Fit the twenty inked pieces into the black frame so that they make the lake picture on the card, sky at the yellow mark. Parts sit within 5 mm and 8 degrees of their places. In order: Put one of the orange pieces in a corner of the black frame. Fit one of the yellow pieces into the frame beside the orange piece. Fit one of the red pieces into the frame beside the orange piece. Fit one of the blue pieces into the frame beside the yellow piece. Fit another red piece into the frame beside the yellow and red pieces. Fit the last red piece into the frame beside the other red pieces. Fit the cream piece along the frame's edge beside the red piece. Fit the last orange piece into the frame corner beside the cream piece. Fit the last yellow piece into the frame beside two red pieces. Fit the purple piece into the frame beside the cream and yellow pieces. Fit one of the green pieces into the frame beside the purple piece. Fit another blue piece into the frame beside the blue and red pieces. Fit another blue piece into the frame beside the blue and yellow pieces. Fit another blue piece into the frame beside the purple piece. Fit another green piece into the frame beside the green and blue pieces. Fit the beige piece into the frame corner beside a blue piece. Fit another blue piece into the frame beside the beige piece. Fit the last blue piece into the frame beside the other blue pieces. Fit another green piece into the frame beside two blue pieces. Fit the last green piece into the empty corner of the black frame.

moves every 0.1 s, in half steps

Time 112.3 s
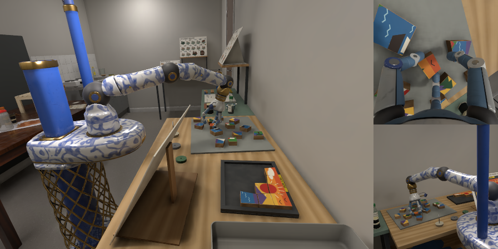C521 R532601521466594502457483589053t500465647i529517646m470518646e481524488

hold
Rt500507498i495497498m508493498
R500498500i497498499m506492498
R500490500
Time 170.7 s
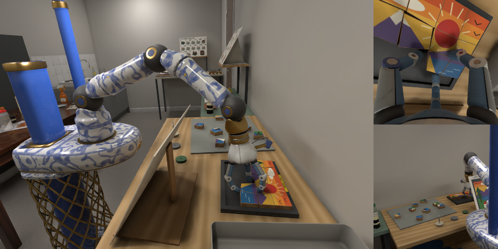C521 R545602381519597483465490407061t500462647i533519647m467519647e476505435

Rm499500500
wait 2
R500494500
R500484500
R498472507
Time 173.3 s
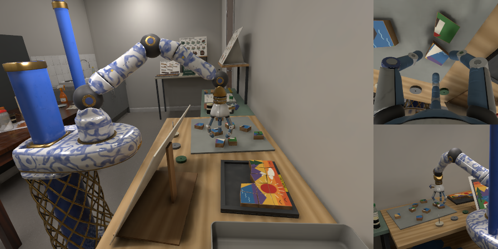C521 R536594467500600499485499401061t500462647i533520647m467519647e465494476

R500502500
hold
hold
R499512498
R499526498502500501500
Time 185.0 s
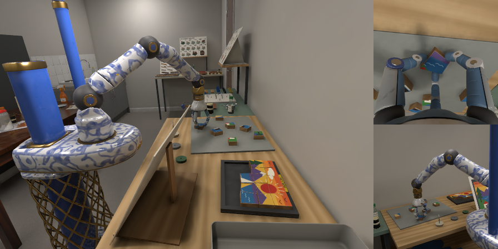C521 R515602524500600500544500590044t500472645i527514646m472514646e460495486

Rt500504499i491496498m509496498
hold
hold
R500490500
R500480500
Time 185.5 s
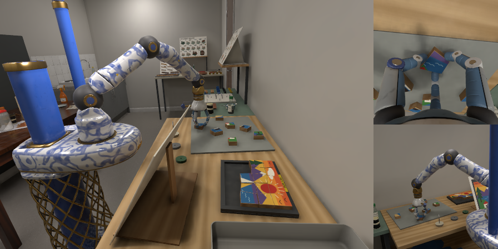C521 R515602524500600500544500590043t500472645i526513646m473514646e460494486

R499472498i491498497
R502468493500502500500
R509468473500512500500
R514472448500526500500
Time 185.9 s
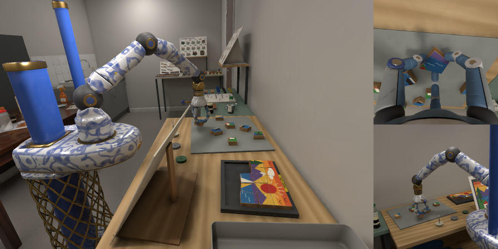C521 R516595522500600500548500588043t500472645i526513646m473514646e458490483

R520478426500542500500
R525484412498556501500
R527488405498562501500m509498497
R528490401498564501500
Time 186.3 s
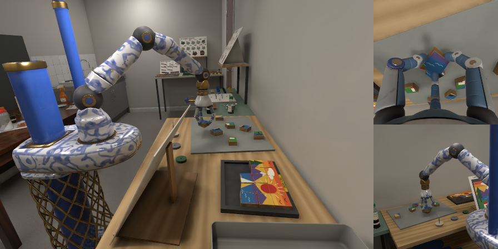C521 R521591503500600501578500562043t500472645i526513646m473514646e458485476

R527492399498566501500
R530492400498566501500
R530494400498566501500e510500478
R527496399498566501500e512504478
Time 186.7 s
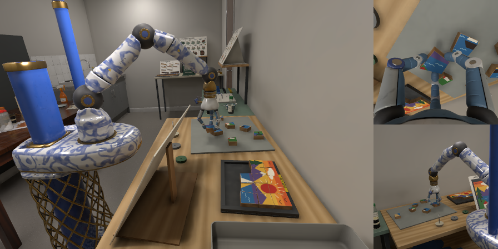C521 R527590480500600500599500516043t500472645i526513646m473514646e460484470

R527496399498566501500e515508473
R528498401500566500500e519512472
R528500401500564500500
R527500399498564501500
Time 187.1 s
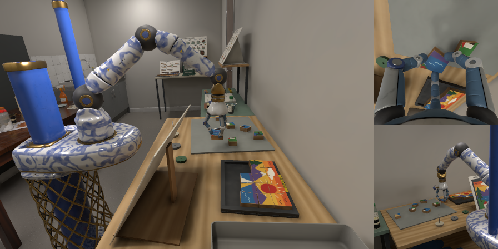C521 R534589458499600501594501465042t500473645i526513646m473514646e464487463

R530500400498566499500
R528502401498566499500
R528504401500566500500i491498497
R528506401500566500500t500501500m510498497
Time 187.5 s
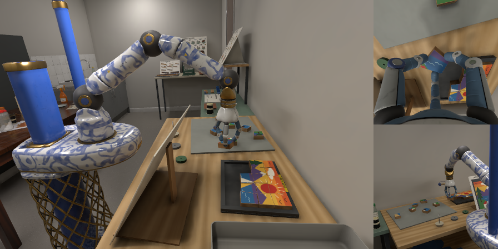C521 R540590436499600501564501423041t500474645i526513646m473514646e470493455

R526508401498564501500
R525508406498564499500
R523510419499566498500i490499497
R518510431499564498500
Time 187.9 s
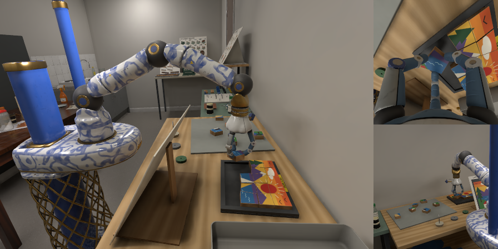C521 R546592415499600501519501402041t500474645i526513646m473514646e476503445

R516512446498554499500
R512514461499542498500
R506512476500526500500
R503510489500512500500m510499497
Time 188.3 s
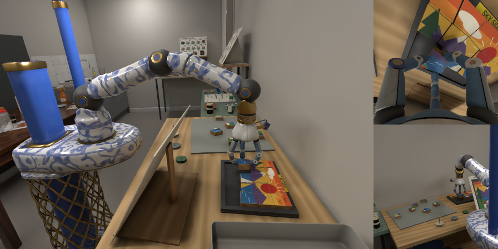C521 R548594406500600501486501401041t500474645i526513646m473514646e478510440

R501506498499506498500
hold
R500498500
hold
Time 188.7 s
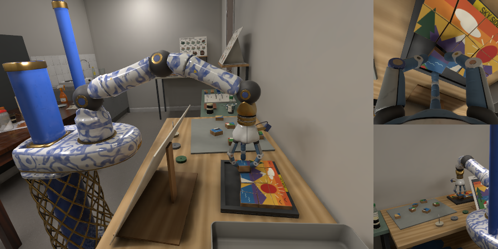C521 R548595405500600501483501401041t500474645i526513646m473514646e479510440

R500498500502500499500i490499497
R500498500512500499500t500499500
R502496501522500498500
R502502499516500498500
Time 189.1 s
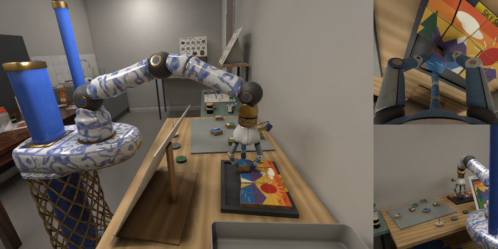C521 R549595406501599511483511402042t500473645i526513646m473514646e478511435

R502508499t500502500i492497498m508497498
R498514501
R499518498
R503514495m509498497
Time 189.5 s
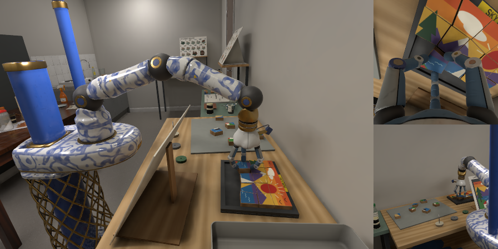C521 R549598405502599512483512402040t500475645i526512646m472513646e479513434

R504510493499500498500
R499510496494500485500m509498498
R492510502489500476500m508498498
R490506507490500478500
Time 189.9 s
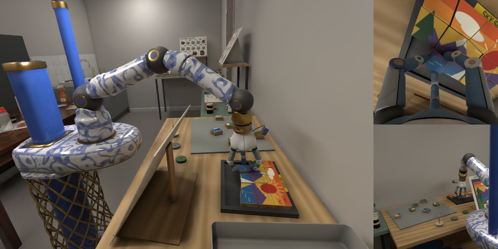C521 R549600405514599507484509402040t500475645i526511646m472512646e477507437

R495506504492500486500
R499504502496500493500t500497500i495501499m506500499
Rt500493501i501504500m501503500
R501502502t500490502i504506500m497505501
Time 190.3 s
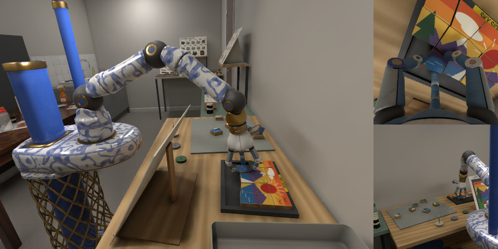C521 R548601405519598504485507401045t500471646i527513646m472514646e475502439

Rt500492501i504506500m496504500
Ri504505501m497503501
Rt500498500i504504501m498501500
Ri504504501
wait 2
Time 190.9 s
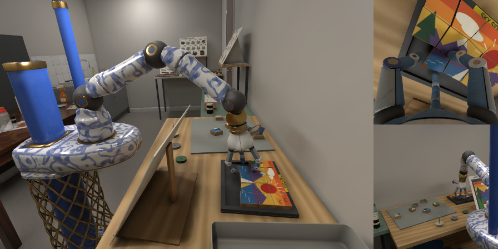C521 R549601405519598504485507401056t500465646i531518646m469518647e475502440

R502494499
R502486501
R505476509i500499500
R512468520498498499500t500496500i502500500m497502500
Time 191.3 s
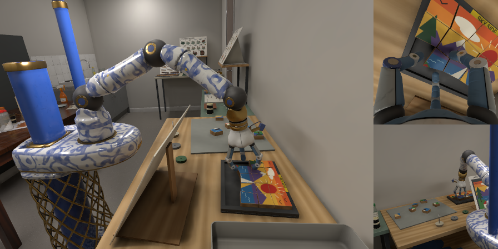C521 R549597407519598504485507401057t500464646i533520647m469518647e475501440

R522470540495496497500t500491500i506503500m492505500e499492534
R532476560495492495500t500491500i506503500e501496546
R540480576491488492500m495503500
R546482587487484489500
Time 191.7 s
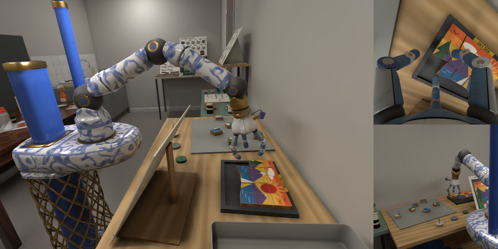C521 R557592421523597500493502400073t500455646i538522647m462522647e474500449

R552484593486482487500
R553486599485482485500
R553490599485482485500
R553490599487480485500
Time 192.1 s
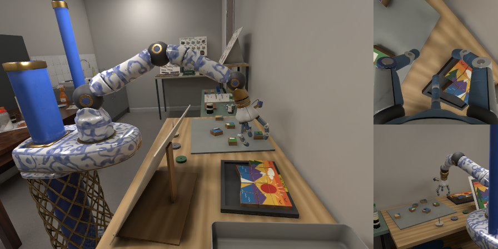C521 R569589443533594493507491401074t500455646i539522647m461522647e474502463

R553494599489480482500
R553496597489482482500
R552500595489482482500
R549502592489480482500
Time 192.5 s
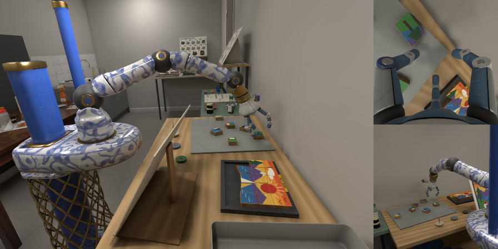C521 R581588465546588491519480404074t500455646i539522647m461522647e474509473

R544506581491480482500
R536510567493482481500
R527512552493484483500
R521514538496488487500
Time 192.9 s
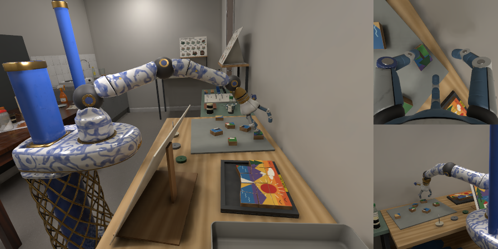C521 R589590479557582492528471408074t500455646i539522647m461522647e475517479

R512514521497492490500
R507510509
R502506501499498498500
hold
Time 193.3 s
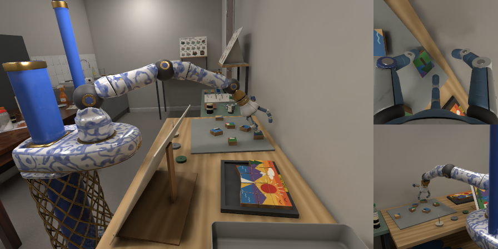C521 R590592481560580493530469410074t500455646i539522647m461522647e475520480

hold
hold
R499508498
R498518499
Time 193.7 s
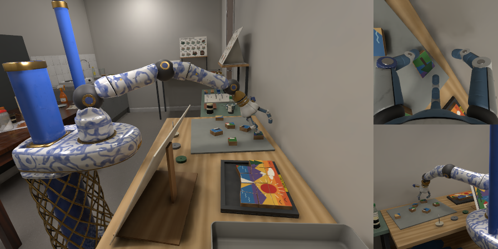C521 R590593481560580493530470410074t500455646i539522647m461522647e475520480

R498526499
R500528500t500503500i497499500m502499500
R500522500t500508500i496497500m504498500
R500516500t500510500i496497500
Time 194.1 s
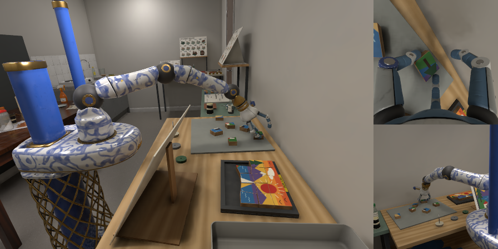C521 R590599481560580493530469410067t500460646i536521647m463521647e476523480

R500508500t500505500i496497500m504497500
Rt500504500i495498500m504497500
Rt500501500i499500500m501499500
Rt500504499i495498499m505497499
Rt500507498i492496498m508495498
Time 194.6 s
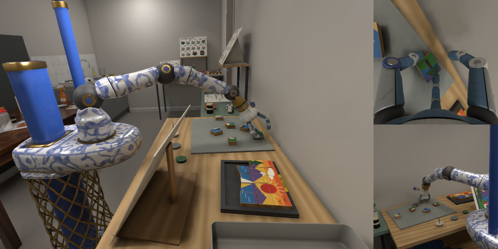C521 R590599481560580493530470410060t500463647i532519647m465521647e476523480

Rm508494498
Rt500508498i494496498m508493498
Rm508492498
R498498501
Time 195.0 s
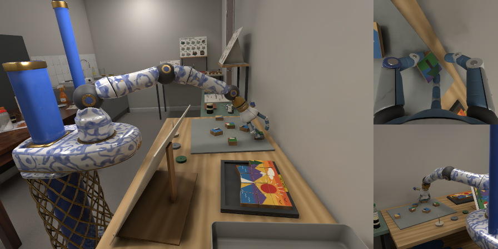C521 R590599481560580493530470410052t500465646i524514644m467522646e476524480

R498490501t500507499m507491498
R499480498
R495468497
R488462495i501500500m506491498
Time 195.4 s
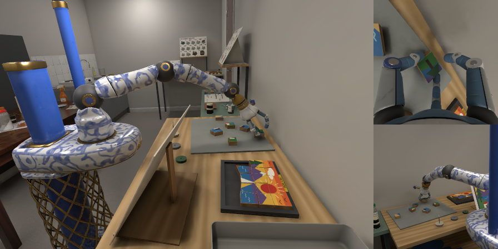C521 R590595481560580493530470410052t500465647i524514644m467522646e475520481

R464466483500488500500t500506499i502501501m505491499
R437474470500474500500t500505499m504492499
R416480453502458501500i502502501
R406486440503442503500t500505499i502501501m504493499
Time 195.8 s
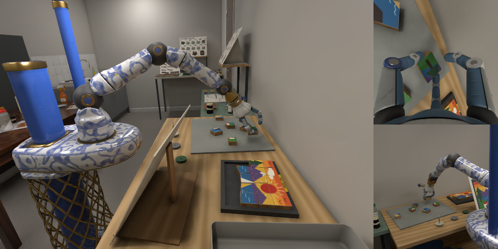C521 R577590474561579504546469416054t500465647i525515645m466521647e470498469

R410484426503434503500m504494499e475426297
R419482413502432501500e468464299
R430486401504430501500t500504499i501501500
R442492390505430503500
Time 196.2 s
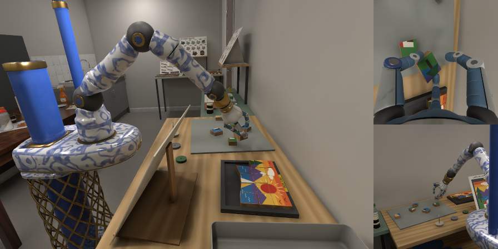C521 R559588456551580532580469449055t500465647i527515646m466521647e463488427

R454500384503430503500
R467504385503430503500t500505499
R480510393503432503500t500506498i499499499m506493498
R492514407501434502500i498499499m507493498
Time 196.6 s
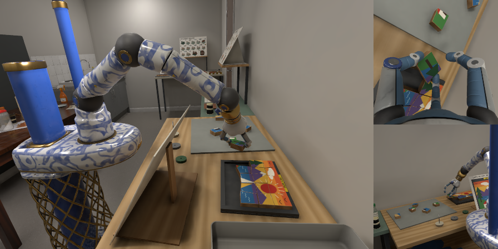C521 R550588433526581553596471496055t500465647i527516645m466520647e462500406

R498518426501444502500
R501518444501458502500t500507499i498499500m508492498
R500516465501474502500t500507498
R501514481501486502500i498499499
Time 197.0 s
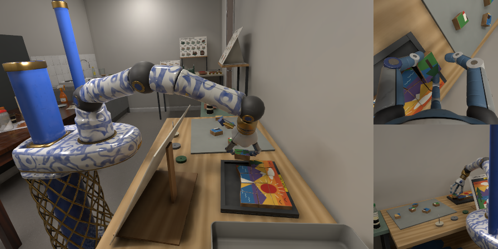C521 R549591421507581559592472528053t500465647i525515645m466521647e469519405

R500510492i499499500
hold
Rt500506499i501500501m506492498
hold
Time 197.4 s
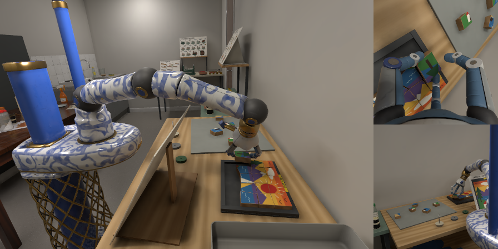C521 R549593420505581559591472530053t500465646i525514645m466521647e471522405

R500500500i501501500
R498508501499498496500t500506499i501501500
R498516501500496494500t500505499i502501500m505493498
R498516501
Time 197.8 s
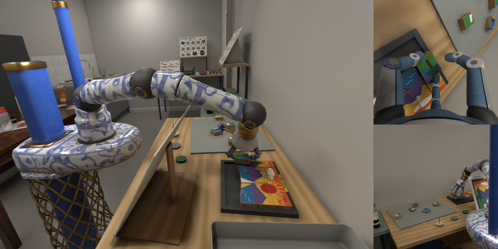C521 R549595420506580559590470532054t500465647i526515645m466520647e470522404

R500516500m504494499
R502510493m505493499
R503504489497500497500t500506498i499499499m506492498
R499508496491500484500t500507498m507492498
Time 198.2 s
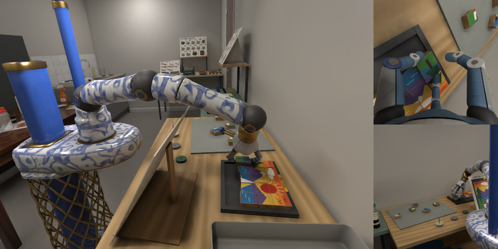C521 R550598418508581558589468532054t500465647i526515645m466520647e470524404

R491512505484500471500i498499500
R488510508484500471500i498499500m508492498
R491506507488500480500t500506499m506494499
R499502504493500491500t500502500i501500500m502498500
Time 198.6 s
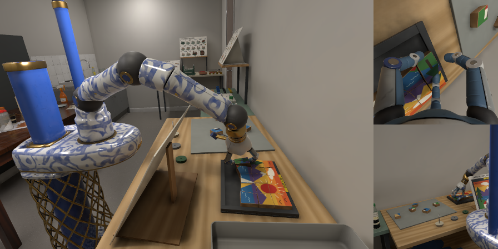C521 R548600419523584549582456536053t500465647i524514645m466520647e463510400

R502500501t500499500i502501500m499500500
R502500499500500500500t500498500i503501500m499500500
Rt500498500i503502500m498501500
Rt500498500i503502500m498501500
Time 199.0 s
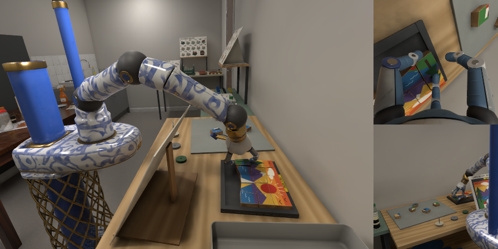C521 R549600419523584549582456536058t500462647i527515645m464521647e463510400

Rt500495500i507504501m495503500
Rt500493500i510506501m494503500
Rm497501500
Ri506504501
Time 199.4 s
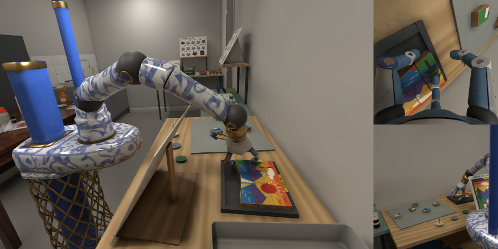C521 R549600419523584549582456536073t500455647i536521646m460524647e463510400

R500498500m501499500
R500490500i502502501
R500480500
R499470502
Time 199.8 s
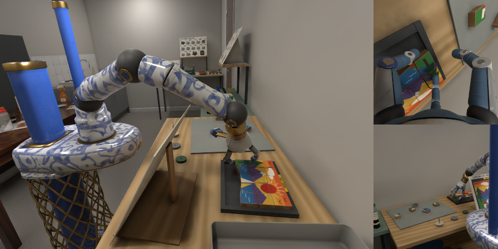C521 R549597419523584549582456536075t500455647i539523647m460523647e462509400

R500464508t500503500i497498500m503498500
R499464532496504501500t500505500i496497500m504497500
R497470561493508504500t500505500i496497500m505497500
R496476588489510505500t500502499m502499499
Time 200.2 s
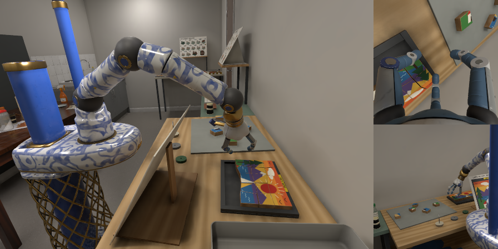C521 R548590429524586545584459534066t500459647i535520647m464520647e461500405

R495482605488514508500t500506499i493496499m507496499
R494486612486516510500t500502499i498499499m502499499
R494490616484516511500t500505499i494497498m506497499
R494494618484516511500t500499500i502501500m499501500
